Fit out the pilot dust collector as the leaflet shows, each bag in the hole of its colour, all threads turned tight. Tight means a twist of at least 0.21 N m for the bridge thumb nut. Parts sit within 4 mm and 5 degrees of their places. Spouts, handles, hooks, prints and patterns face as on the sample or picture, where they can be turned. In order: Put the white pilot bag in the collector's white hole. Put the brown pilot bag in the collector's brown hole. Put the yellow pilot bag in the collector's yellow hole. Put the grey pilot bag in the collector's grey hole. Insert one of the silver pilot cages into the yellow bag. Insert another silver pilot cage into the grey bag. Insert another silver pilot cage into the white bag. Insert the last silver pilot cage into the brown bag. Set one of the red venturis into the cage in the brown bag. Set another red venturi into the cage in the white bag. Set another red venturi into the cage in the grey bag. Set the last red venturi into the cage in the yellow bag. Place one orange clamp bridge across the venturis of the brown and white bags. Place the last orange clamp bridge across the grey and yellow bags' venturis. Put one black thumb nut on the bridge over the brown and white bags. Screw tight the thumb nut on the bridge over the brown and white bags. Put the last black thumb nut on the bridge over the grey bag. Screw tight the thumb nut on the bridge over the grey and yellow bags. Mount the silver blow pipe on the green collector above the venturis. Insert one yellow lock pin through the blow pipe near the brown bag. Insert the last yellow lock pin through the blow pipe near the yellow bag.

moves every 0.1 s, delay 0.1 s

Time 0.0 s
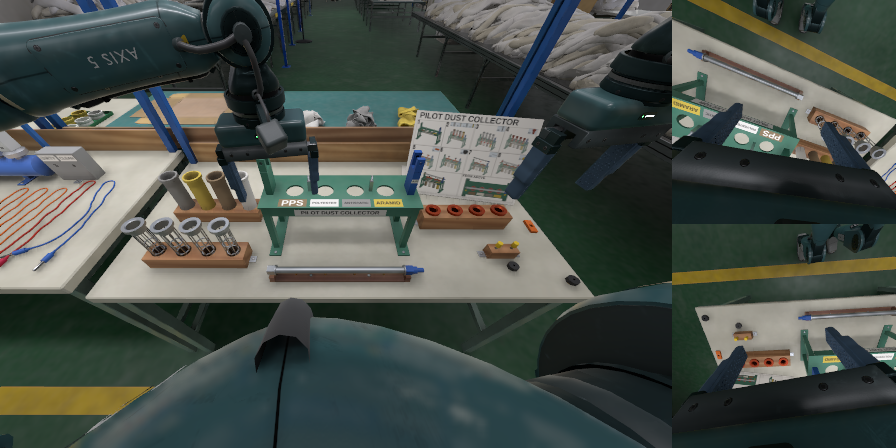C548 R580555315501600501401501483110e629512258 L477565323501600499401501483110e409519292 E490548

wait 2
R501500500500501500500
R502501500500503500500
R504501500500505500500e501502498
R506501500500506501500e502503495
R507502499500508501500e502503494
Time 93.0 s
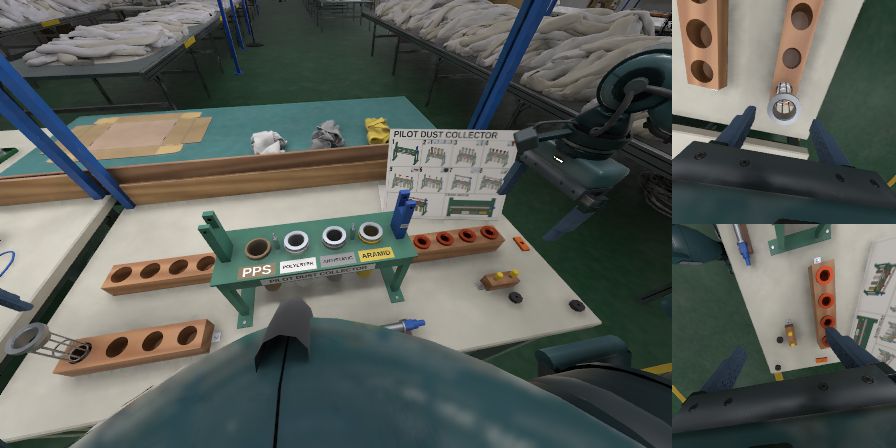C548 R589577323500600500483500599110e632537264 L357608279500600500517500401076e369545205 E490548

L500518500
L500514500
L500508500
hold
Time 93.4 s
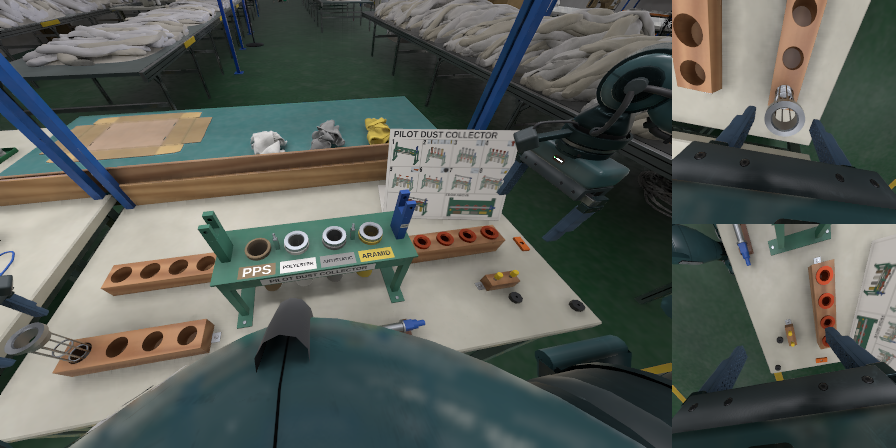C548 R589577323500600500483500599110e632537264 L357615279500600500517500401076e369544206 E490548

hold
L500500500500500500473
hold
hold
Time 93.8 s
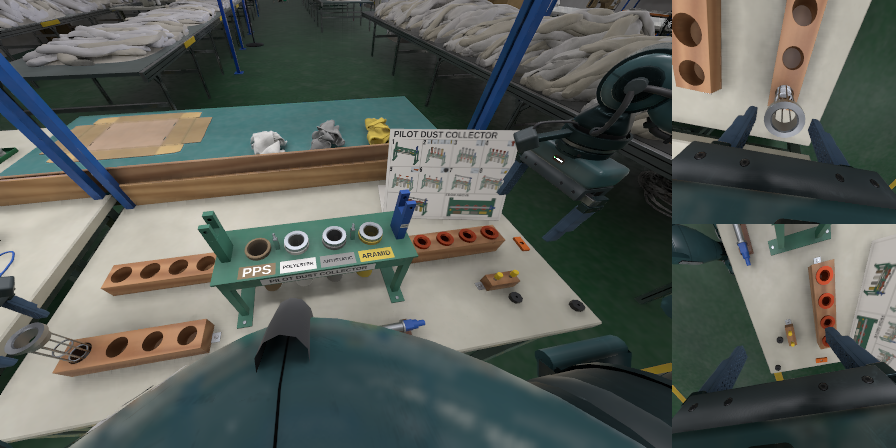C548 R589577323500600500483500599110e632537264 L357615279500600500517500401068e369544207 E490548

hold
hold
hold
L500498500500500500494
L500491500
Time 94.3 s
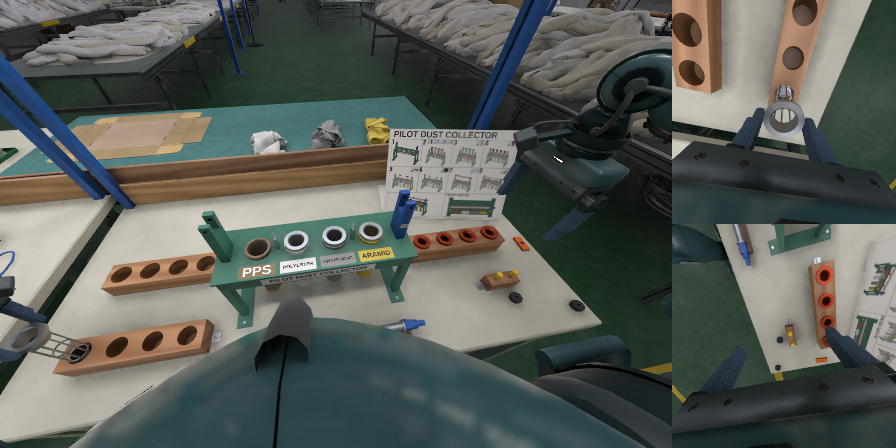C548 R589577323500600500483500599110e632537264 L357615279500600500517500401054e369544207 E490548

L500482500
L501472500
L501467500
L505472501
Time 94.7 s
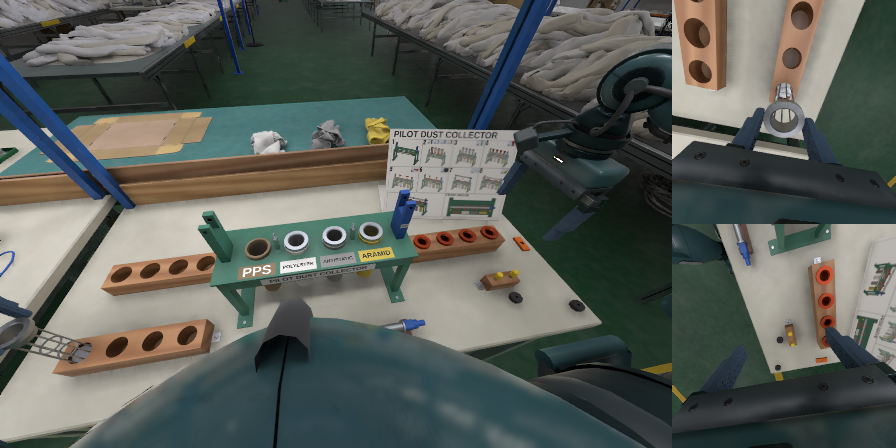C548 R589577323500600500483500599110e632537264 L357606279500600500517500401054e369544205 E490548

L511478502
L522478505
L533474508
L541472509
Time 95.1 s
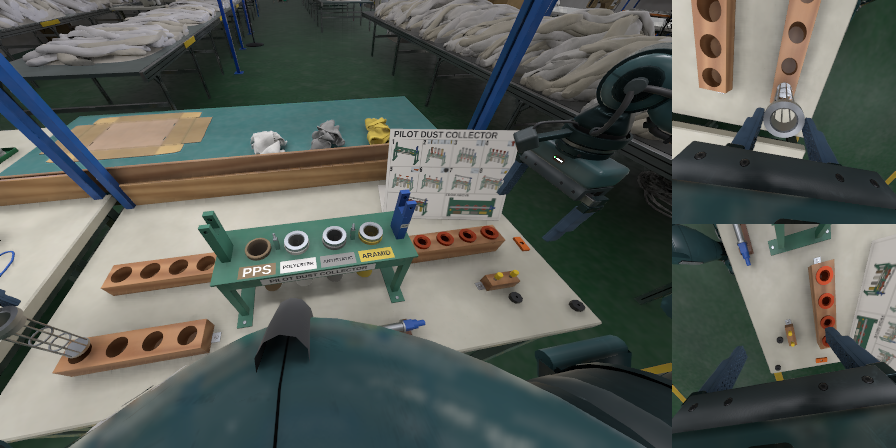C548 R589576323500600500483500599110e632537264 L364596280500600500517500401054e369544205 E490548

L544473509
L545472510
L545472510
L546472510
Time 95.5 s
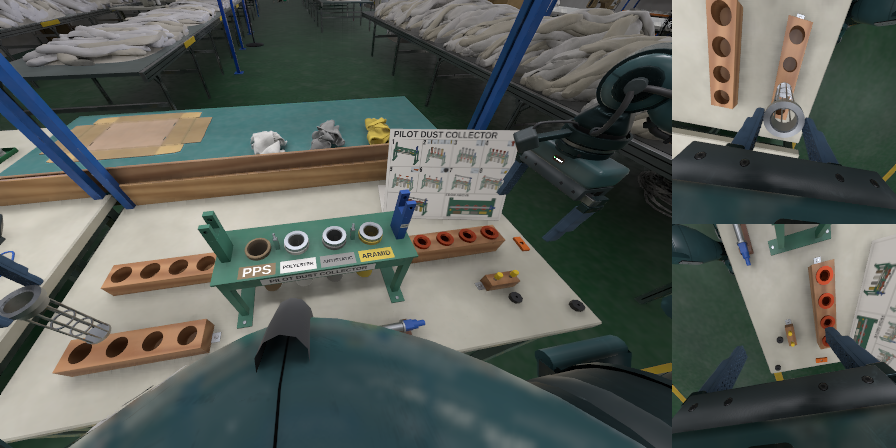C548 R589577323500600500483500599110e632537264 L383584284500600500517500401054e368541211 E490548

L546474510
L546474510
L546474510
L546474511e504472536
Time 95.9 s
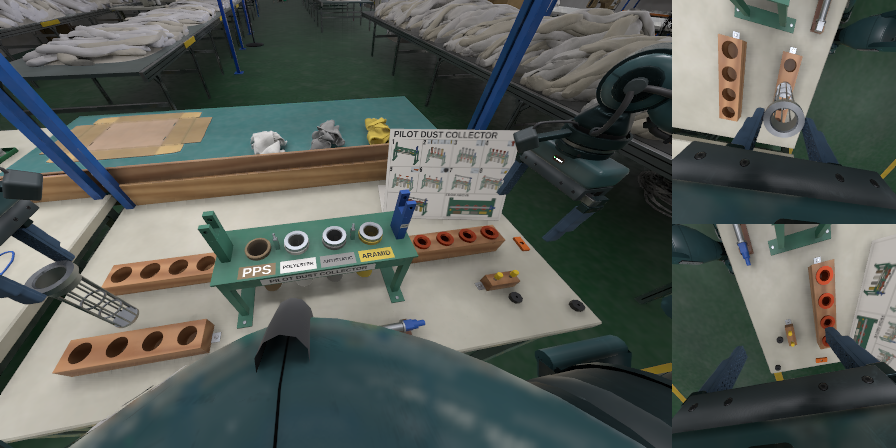C548 R589577323500600500483500599110e632537264 L402573288500600500517500401054e366534223 E490548

L546474511
L546475511
L547476512
L547477514
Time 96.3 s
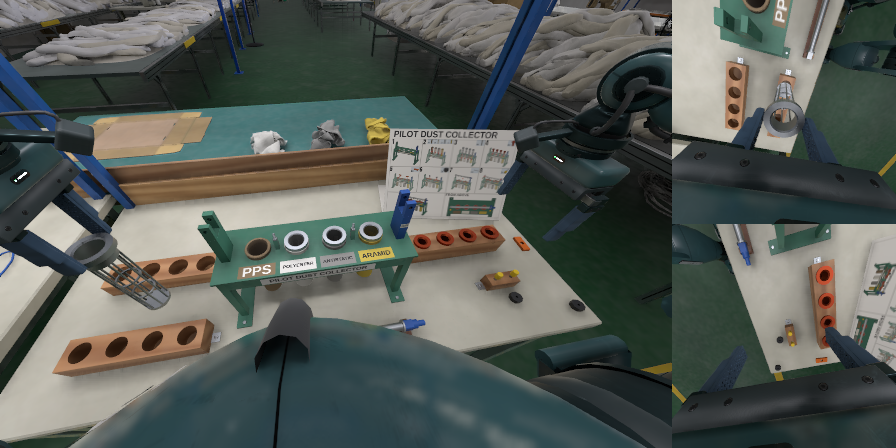C548 R589576323500600500483500599110e632537264 L422562293500600499517499401054e369522239 E490548

L547478515e523468538
L547480518e527469538
L545484523e530474538
L541492531e532482539
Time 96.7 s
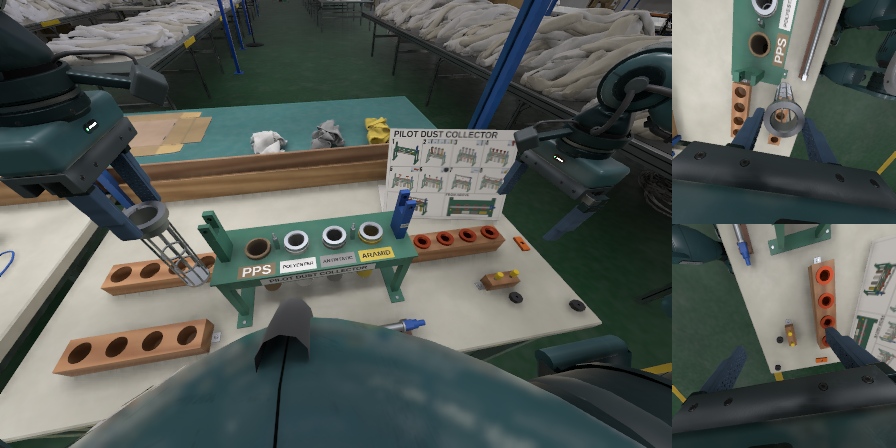C548 R589576323500600500483500599110e632537264 L442553300500600499517499401054e379509256 E490548

L534499538e532489537
L526507542e529496534
L518513541
L510515531
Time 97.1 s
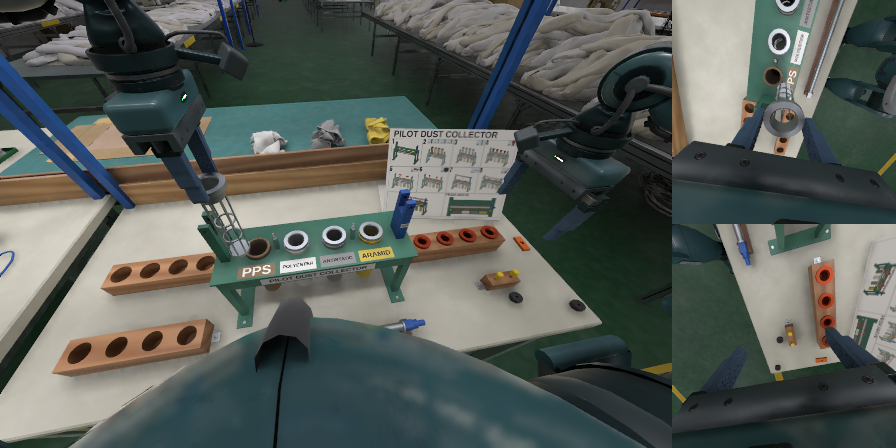C548 R589576323500600500483500599110e632537264 L455554316500600499517499401054e392503272 E490548

L504514519
L500509509
hold
hold
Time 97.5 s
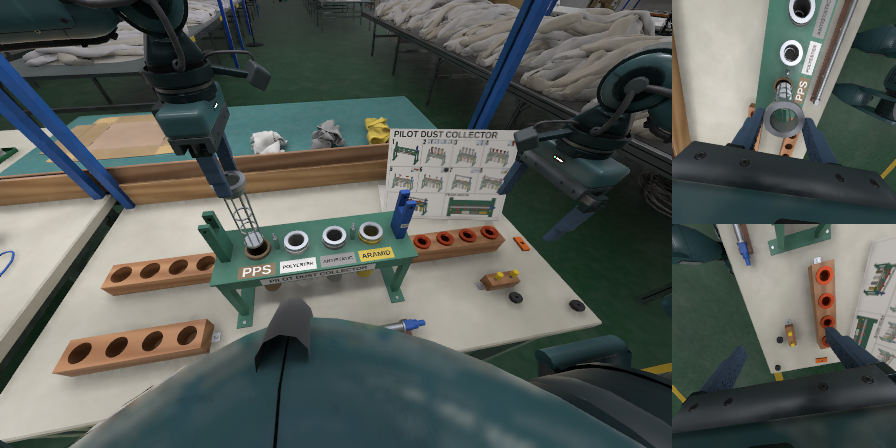C548 R589576323500600500483500599110e632537264 L457559323501600499517499401054e397506278 E490548

hold
L500506500
L500513500
L499518500
L499520500501500500500
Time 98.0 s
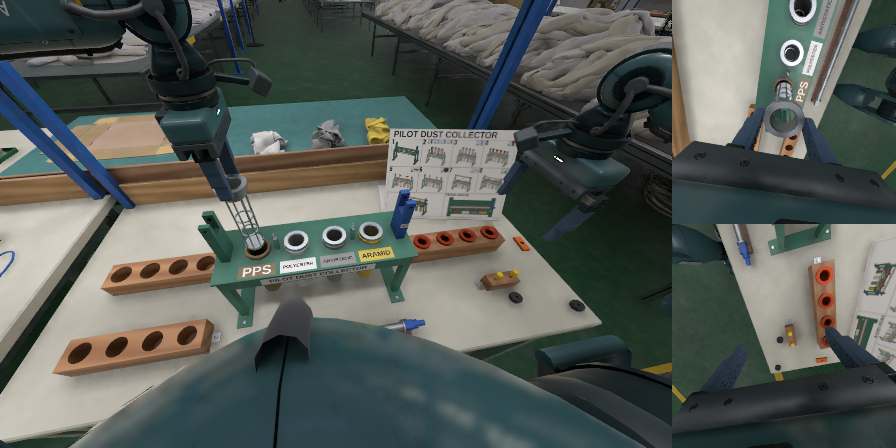C548 R589576323500600500483500599110e632537264 L457562323501600499517499401054e397507278 E490548

L500526500
L500532500
L499541500e499514506
L499547500
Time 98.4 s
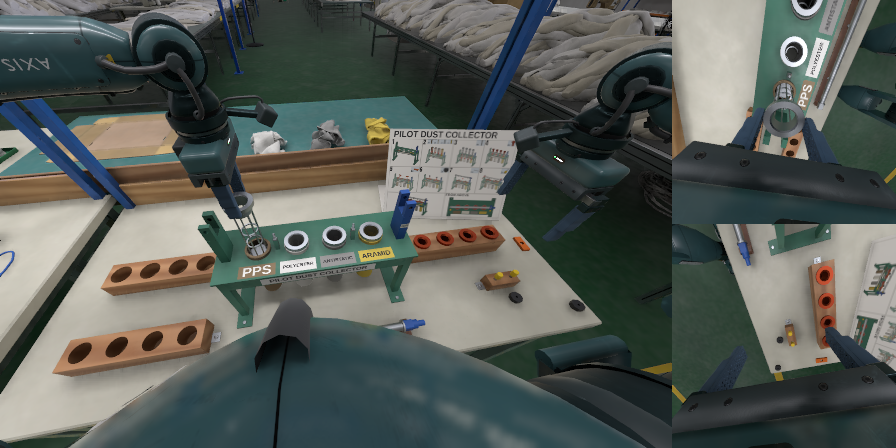C548 R589576323500600500483500599110e632537264 L457573323501600500517500401054e396512280 E490548

L500549500
L501548500
L500540500
L500529500
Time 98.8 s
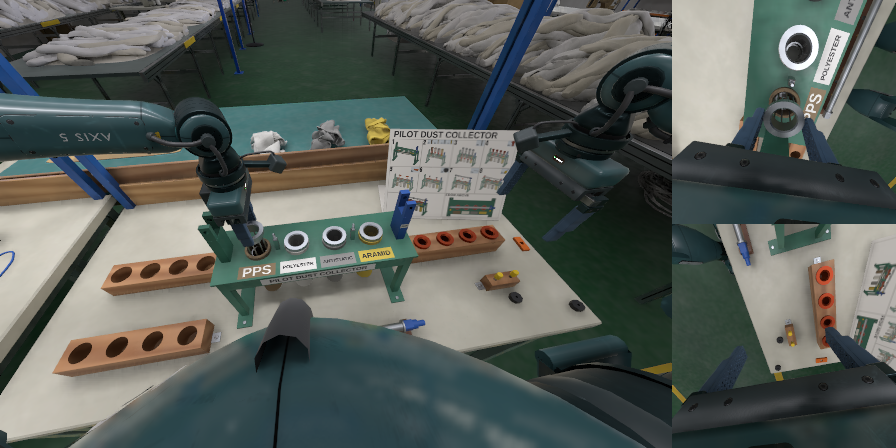C548 R589577323500600500483500599110e632537264 L457593323501600500517500401054e396520283 E490548

L500520500
L500515500
L500508500
L500501500
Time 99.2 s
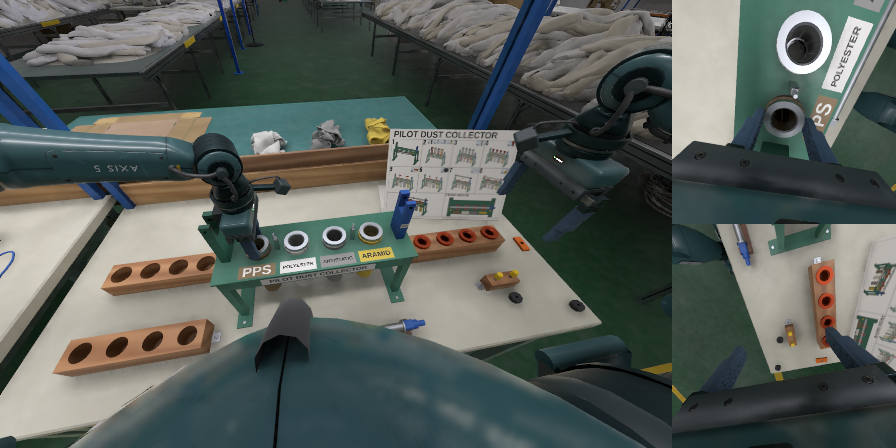C548 R589577323500600500483500599110e632537264 L457603323501600500517500401054e396525285 E490548

hold
hold
L500500500
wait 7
R499500501500500500460 L500500500500500500516
R496502506
R491505513500501500500 L500499500
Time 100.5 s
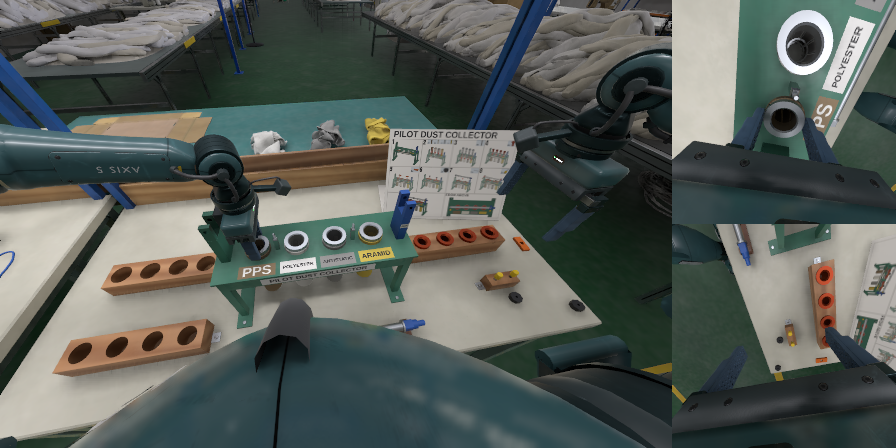C548 R589577323500600500483500599106e632537264 L457603323501600500517500401058e396525285 E490548

R485512523500502500500 L500492500
R480519531500503500500 L500482499
R477525536500505500500 L498468497
R476528537500507500500 L496458495
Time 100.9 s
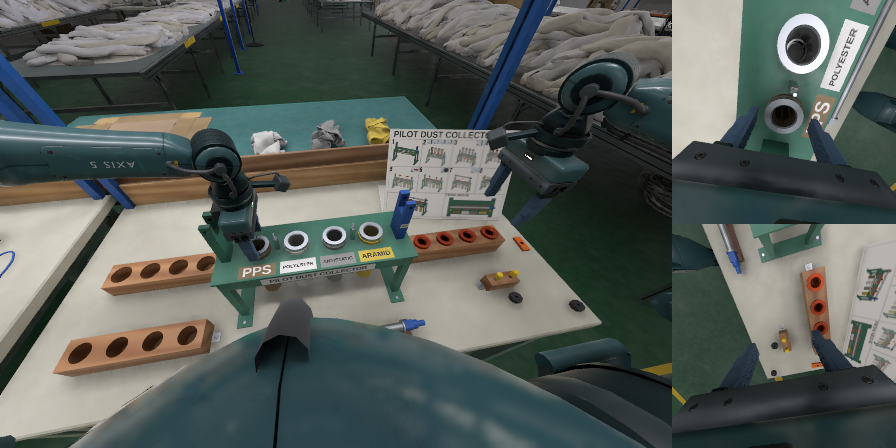C548 R583581332500600500486500599070e629538274 L457600323501600500517500401070e396524284 E490548

R476530535501509500500 L492454490
R477533534501511500500 L486455483
R479536530501513500500 L478461478
R481540526501515500500 L470467475e475488465
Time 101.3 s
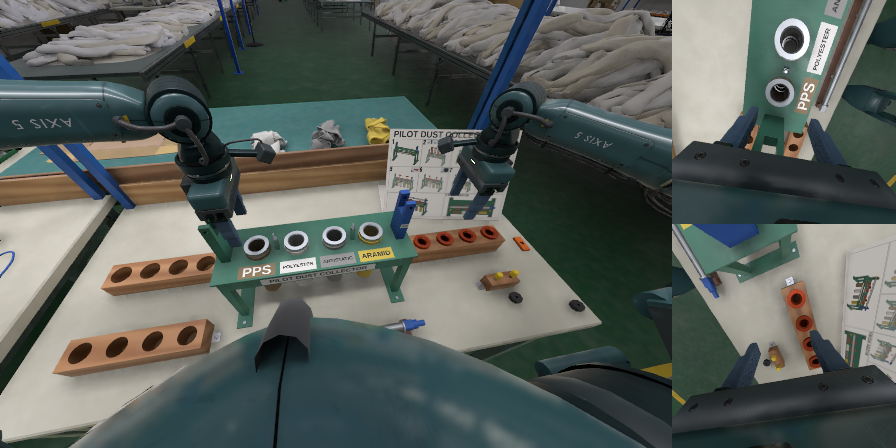C548 R573594347500600500498500600070e620542289 L454582319501600501517500401070e391516278 E490548

R487545518501515499500 L463478474e472495460
R492549510501514500500 L457487473
R497549503500511500500e493513505 L454495474
R501546499500508500500 L453499476
